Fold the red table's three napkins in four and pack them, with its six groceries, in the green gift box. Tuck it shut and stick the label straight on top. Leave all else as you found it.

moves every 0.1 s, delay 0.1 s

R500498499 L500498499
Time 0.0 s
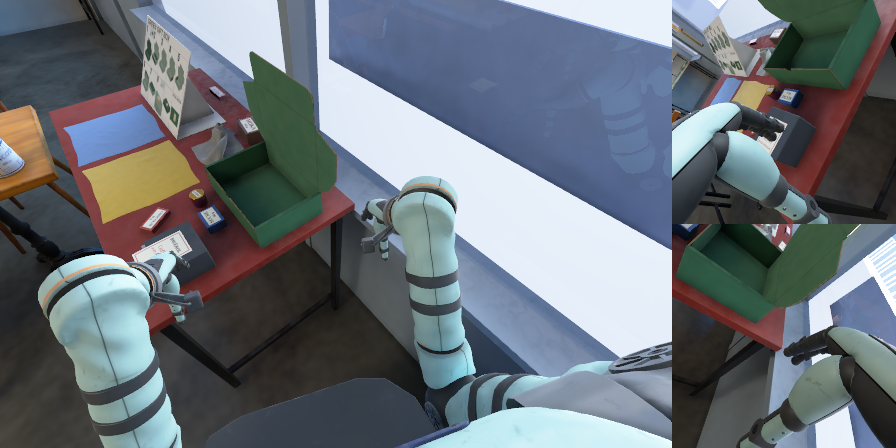C552 R520620337500600500472500596081t513490603i518589604m503590605e545626265 L436618306499600500528500404081t513510603i518411604m503410605e447626233 E484549

E509499
E532496
E564492
E597488
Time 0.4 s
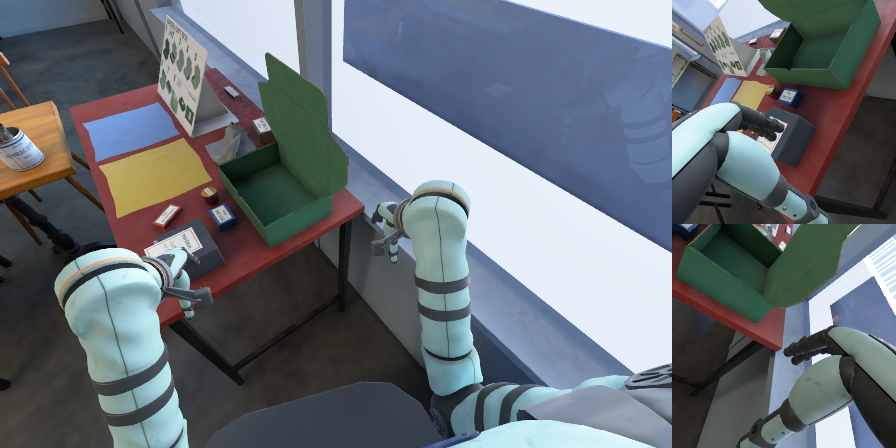C551 R528621335500600500479500598081t513490603i518589604m503590605e548626262 L442618310499600500521500402081t513510603i518411604m503410605e447626237 E488549

E622484
E636483
E636483
E622485
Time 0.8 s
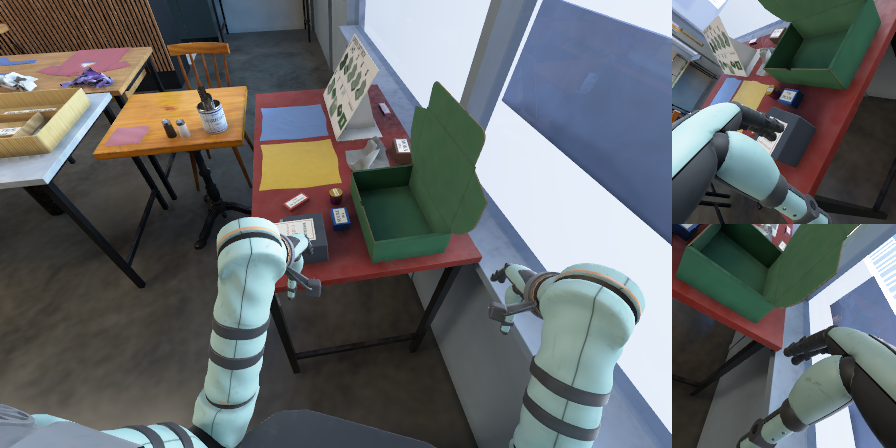C548 R571622312500600500523500597081t513490603i518589604m503590605e557627237 L482619327499600500477500403081t513510603i518411604m503410605e455628258 E513546

E596488
E561492
hold
hold
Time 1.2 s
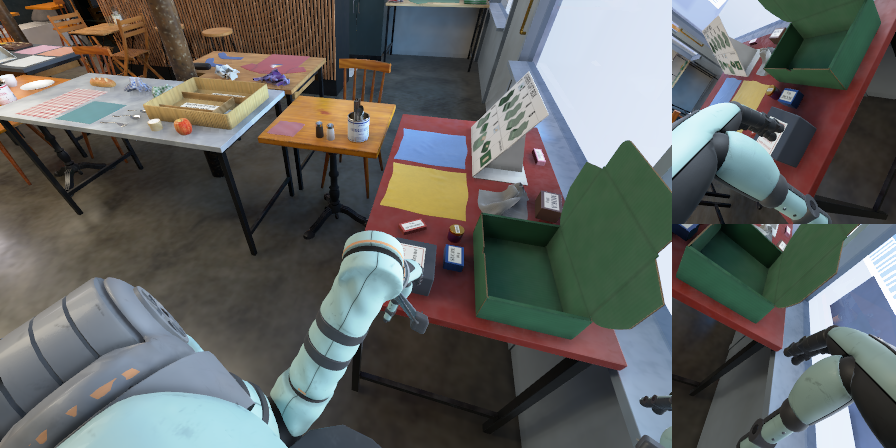C544 R601623270500600500565500576081t513490603i518589604m503590605e554629210 L528620323499600500434500424081t513510603i518411604m503410605e474629275 E541542

L499499499
hold
hold
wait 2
E513499
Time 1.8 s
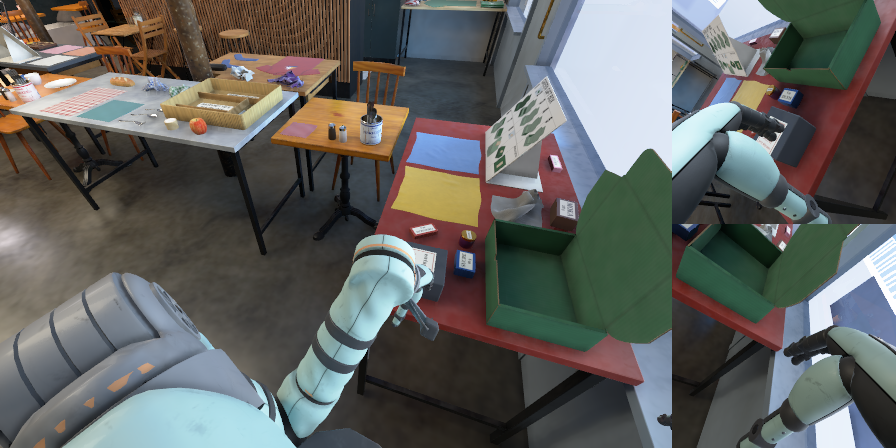C544 R602623267500600500567500574081t513490603i518589604m503590605e553629208 L531621322499600500433500426081t513510603i518411604m503410605e475629275 E542542

E541498
E575497
E603495
E618495
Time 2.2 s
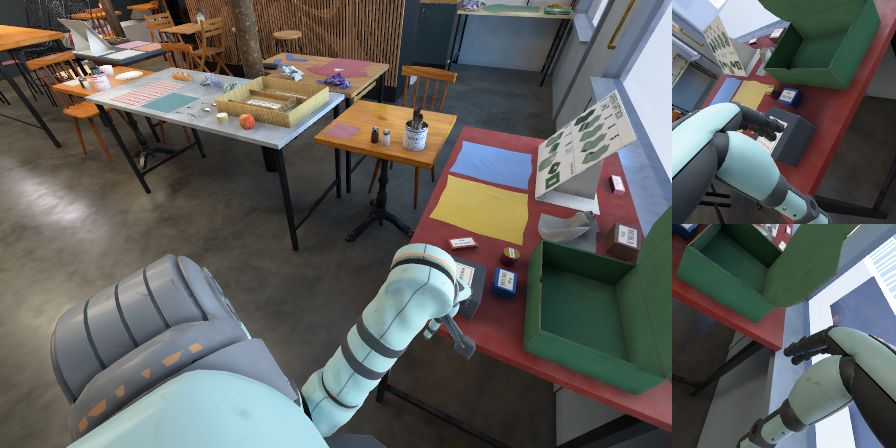C543 R606623252500600500577500564081t513490603i518589604m503590605e550629201 L544621317499600500423500436081t513510603i518411604m503410605e481629278 E550542

E614495
E594496
E559497
hold
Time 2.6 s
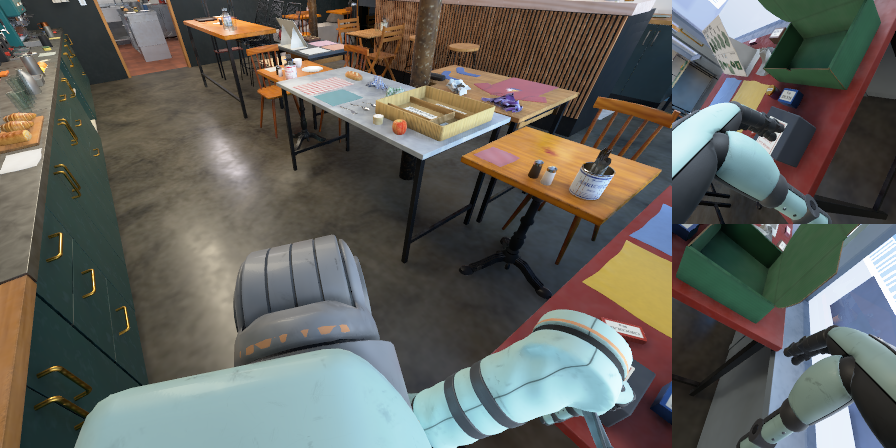C541 R605624199500600500598500521081t513490603i518589604m503590605e531630180 L580622286500600501402500480081t513510603i518411604m503410605e507630281 E578540

hold
hold
hold
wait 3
B500503500
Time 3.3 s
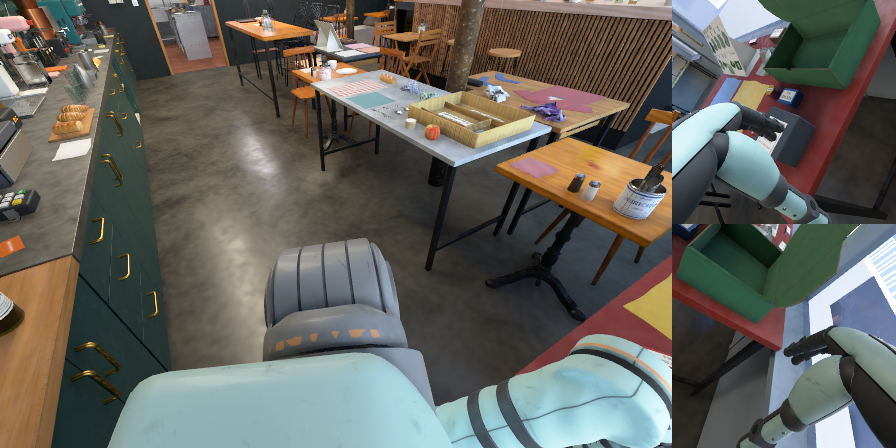C540 R601624189500600500599500510081t513490603i518589604m503590605e526630177 L585622277500600501401500490081t513510603i518411604m503410605e512630280 E584540

B500509500
B500517500
B500524500
B500530500
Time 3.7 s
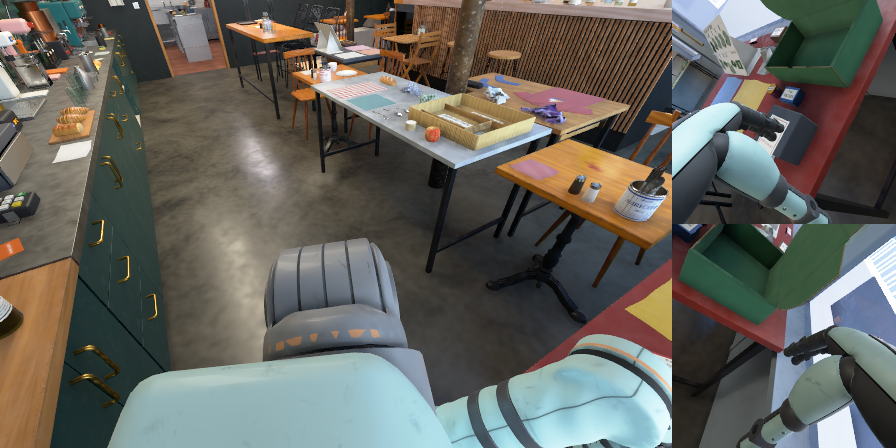C540 R601625190500600501599500510081t513490603i518589604m503590605e526630179 L585622278500600501401500490081t513510603i518411604m503410605e512630282 E584540

B500537500
B500543501
B500548501
B500553500
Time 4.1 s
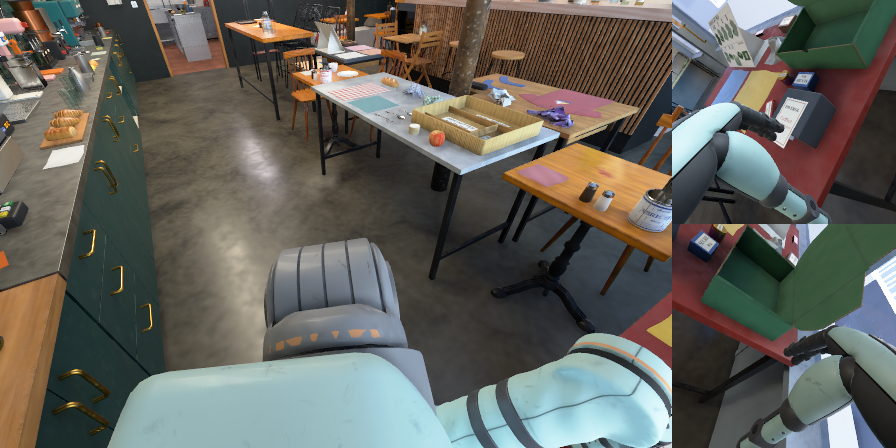C540 R601624189500600500599500511081t513490603i518589604m503590605e526630178 L585622278500600501401500490081t513510603i518411604m503410605e512630281 E584540

B500558500
B500562501
B500565501
B500567500
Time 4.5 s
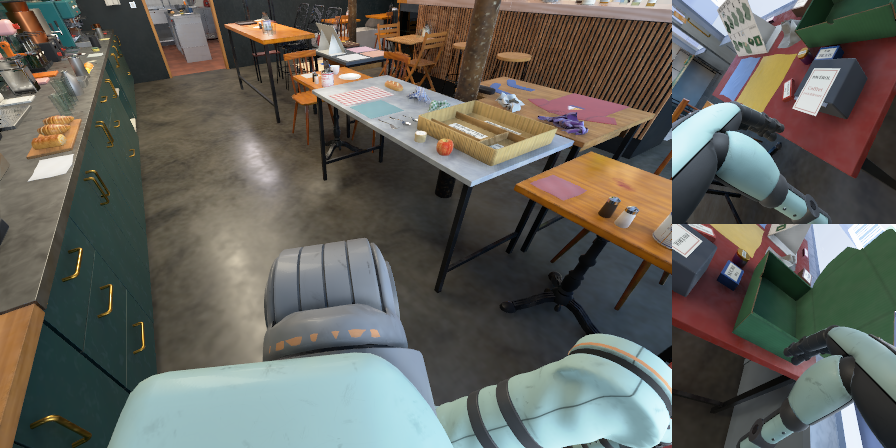C540 R601624189500600500599500510081t513490603i518589604m503590605e526630178 L585622278500600501401500490081t513510603i518411604m503410605e512630281 E584540

B500569500
B500571500
B500572501
B500571501
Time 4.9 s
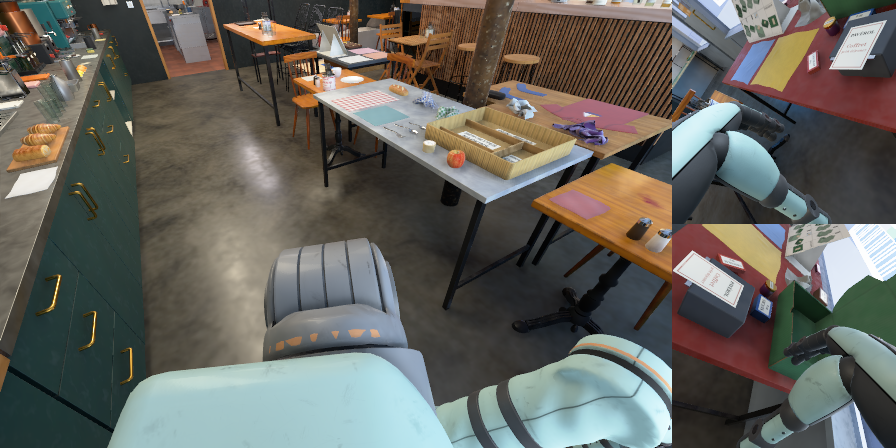C540 R601624189500600500599500510081t513490603i518589604m503590605e526630178 L585622278500600501401500490081t513510603i518411604m503410605e512630280 E584540

B500569501
B500568500
R499499498 B500566500
B500562500
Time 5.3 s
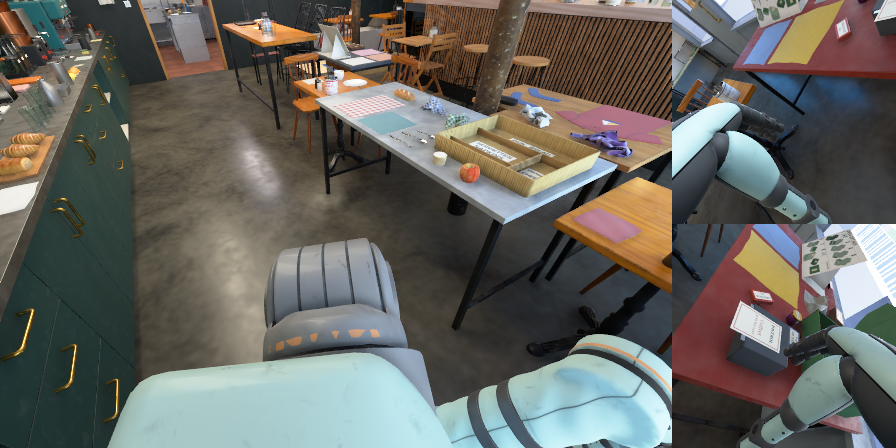C540 R601624189500600500599500510081t513490603i518589604m503590605e526630177 L585622277500600501401500490081t513510603i518411604m503410605e512630279 E584540

B500559501
B500555501
B500550500
B500544500
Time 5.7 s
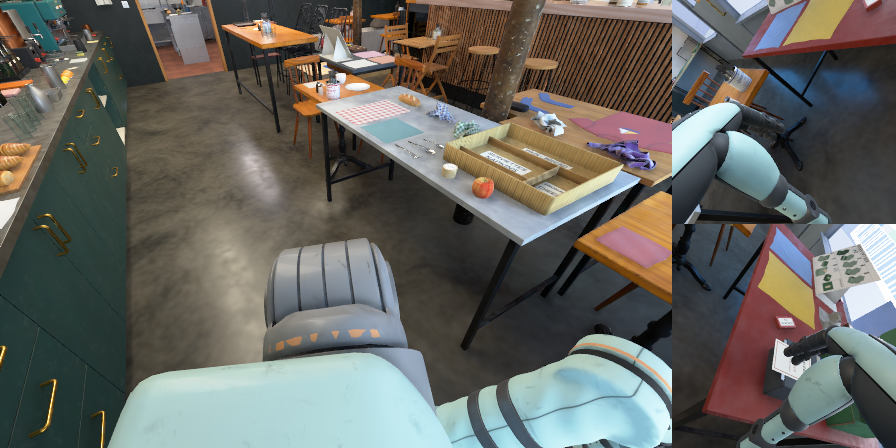C540 R601624189500600500599500510081t513490603i518589604m503590605e526630179 L585622277500600500401500490081t513510603i518411604m503410605e512630282 E584540

B500538500
B500532500
B500525500
B500518500
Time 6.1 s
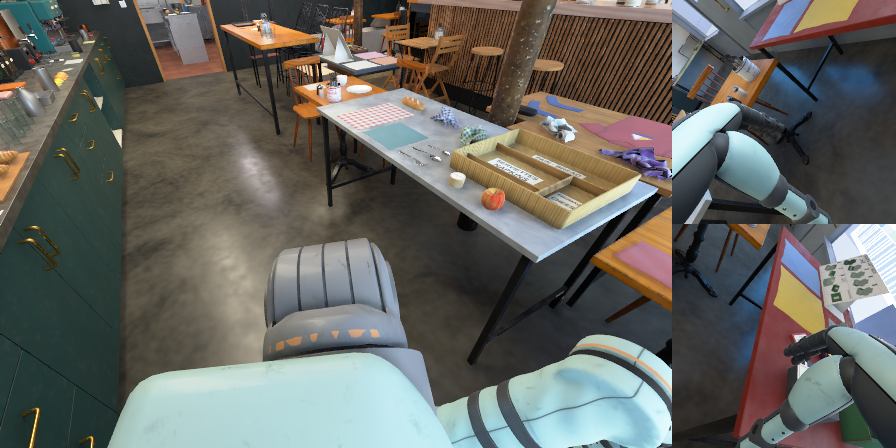C541 R601624188500600500599500510081t513490603i518589604m503590605e526630176 L585622277500600500401500490081t513510603i518411604m503410605e512630279 E584540

B500511500
B500505500
B502503497
B507506490
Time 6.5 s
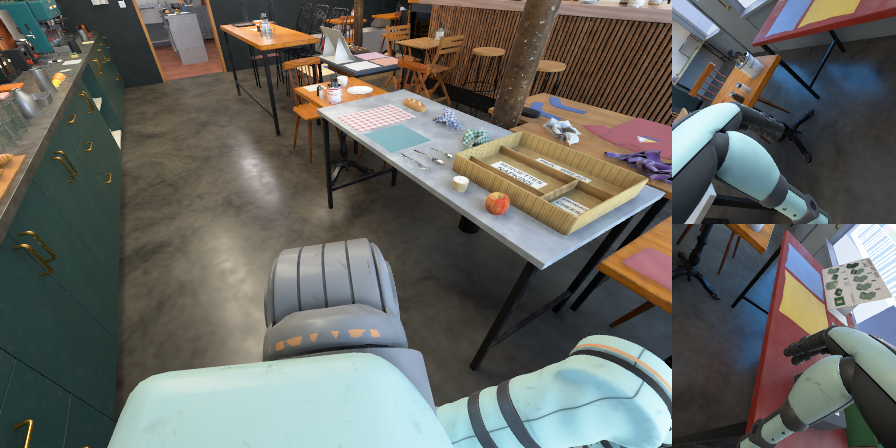C541 R601624188500600500599500510081t513490603i518589604m503590605e526630176 L585622277500600500401500490081t513510603i518411604m503410605e512630279 E584540

B512512482
B517517475
B521522468
B526526461
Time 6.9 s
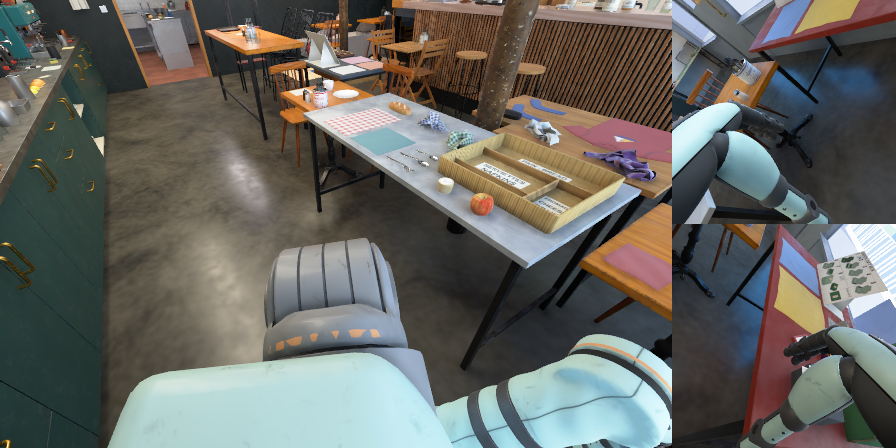C540 R601624189500600500599500510081t513490603i518589604m503590605e527630179 L586621278500600501401500490081t513510603i518411604m503410605e513630282 E584540

B530530455
B534533449
B538536444
B542539439
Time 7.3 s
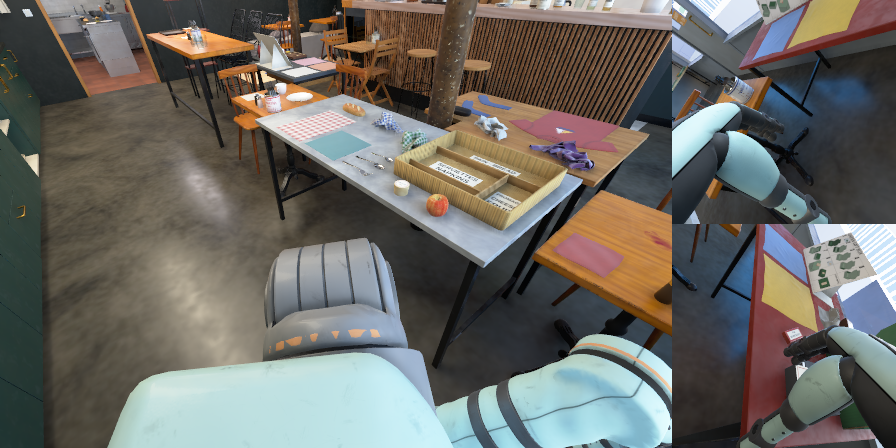C540 R601624189500600500599500510081t513490603i518589604m503590605e527630177 L586622278500600501401500490081t513510603i518411604m503410605e513630280 E584540

B545543435
B547545432
B549546429
B551547427
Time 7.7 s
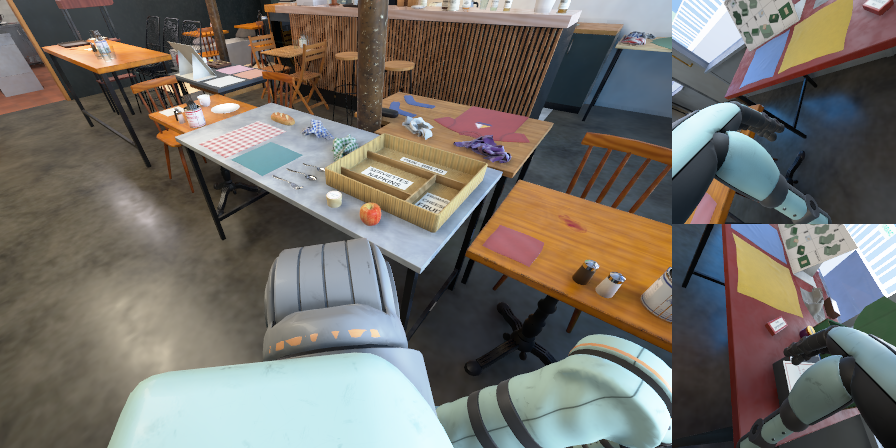C540 R601624189500600500599500510081t513490603i518589604m503590605e527630177 L586622277500600501401500490081t513510603i518411604m503410605e513630280 E584540

B552548425
B552548425
B553548424
B552548425
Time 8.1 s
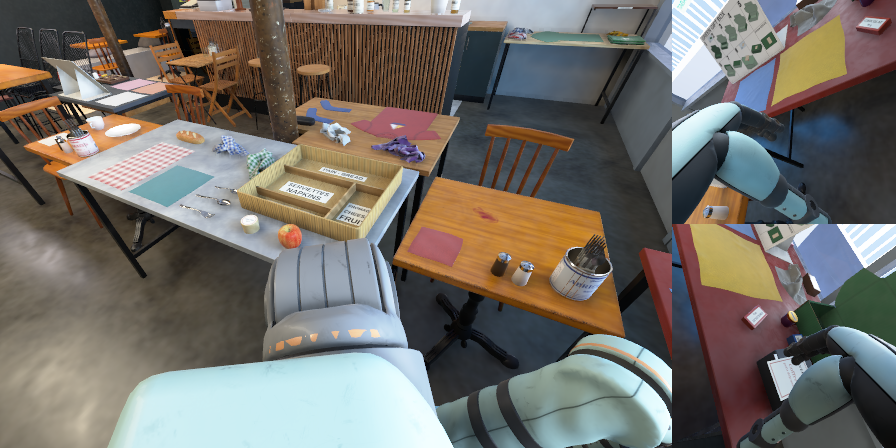C540 R601624189500600500599500510081t513490603i518589604m503590605e526630177 L585622277500600501401500490081t513510603i518411604m503410605e513630279 E584540

B550547427
B549545430
B547543433
B544541436
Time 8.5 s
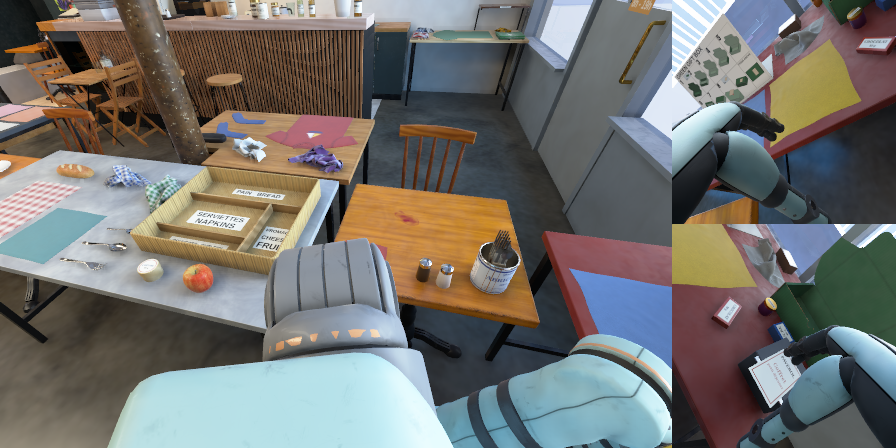C541 R601624188500600500599500511081t513490603i518589604m503590605e526630176 L585622277500600500401500490081t513510603i518411604m503410605e512630279 E584540

B540539440
B537536445
B534532451
B530528457
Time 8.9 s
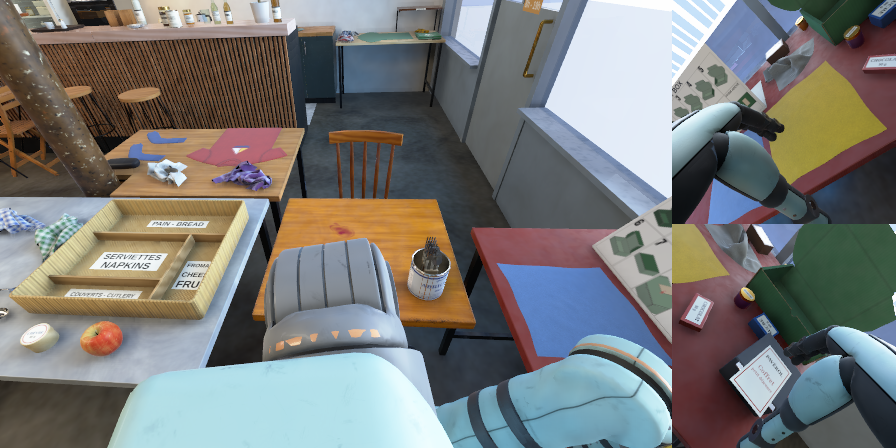C541 R601624188500600500599500511081t513490603i518589604m503590605e525630176 L585622277500600500401500490081t513510603i518411604m503410605e512630279 E584540

B525525463
B520521469
B515516477
B510511484
